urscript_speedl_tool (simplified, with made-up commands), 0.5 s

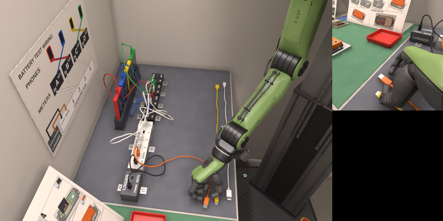R 127 814 384, 10 84 -54, -98 0 -18, 14, tips 17 26 106, 17 67 108, 6 44 74, -10 40 66. Base. Camera 824, 0 73 69, 100 0 0

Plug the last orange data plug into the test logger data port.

speedl(in_tool([-0.010, 0.000, 0.017, 0.00, 0.00, 0.00]), a=5)
rq_move(217)
set_thumb([0.000, 0.000, 0.000])
set_index([0.000, 0.000, 0.000])
set_middle([0.000, 0.000, 0.000])
set_ring([0.000, 0.000, 0.000])
set_base([0.000, 0.000, 0.000])
